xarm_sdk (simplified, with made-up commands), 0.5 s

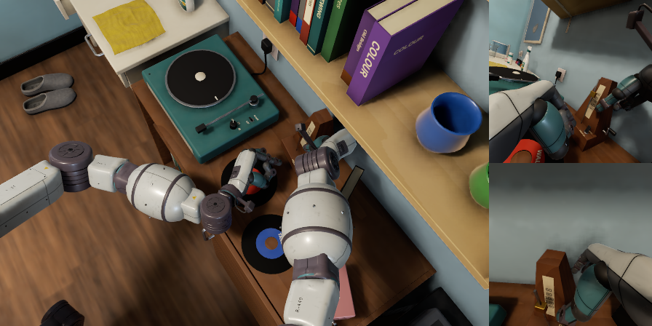R 1033 -236 127, 25 43 -87, 87 -49 1, 57, tips 21 5 153, 21 111 155, 9 54 86. L 907 -159 80, 75 -41 -52, -61 -74 -29, 0, tips 29 -54 100, 26 -59 153, 9 -54 93. Camera 457 -403 1188, 32 26 -91, 64 -77 1
right.set_servo_cartesian([1032.7, -235.9, 127.2, 179.5, -29.6, 60.7])
right.set_gripper_position(411)
right.move_thumb(21.4, 5.0, 153.5)
right.move_index(21.4, 111.3, 154.7)
right.move_middle(8.7, 54.4, 85.7)
left.set_servo_cartesian([906.9, -159.4, 80.2, -151.4, -53.4, -63.2])
left.set_gripper_position(0)
left.move_thumb(29.4, -53.6, 100.1)
left.move_index(26.0, -59.1, 153.4)
left.move_middle(8.8, -54.3, 93.0)

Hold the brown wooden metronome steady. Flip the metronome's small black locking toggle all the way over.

right.set_servo_cartesian([1013.5, -270.8, 196.5, 179.6, -29.6, 60.7])
right.set_gripper_position(486)
right.move_thumb(21.4, -2.2, 153.4)
right.move_index(21.4, 117.9, 154.7)
right.move_middle(8.7, 54.4, 91.8)
left.set_servo_cartesian([870.2, -138.8, 102.1, -151.5, -53.3, -63.0])
left.move_thumb(29.6, -55.3, 99.5)
left.move_index(25.9, -60.2, 153.5)
left.move_middle(8.8, -54.3, 92.8)
